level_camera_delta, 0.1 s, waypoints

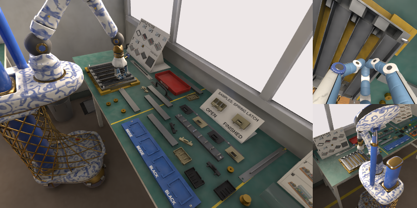R -196 631 979, 1 100 0, 53 0 -85, 0, tips 0 -7 146, 5 4 145, -5 4 146. Base. Camera 677, 4 66 75, 100 -6 0

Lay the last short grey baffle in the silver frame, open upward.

R500502501499499503517t500519488i478486483m522486483 B500500501
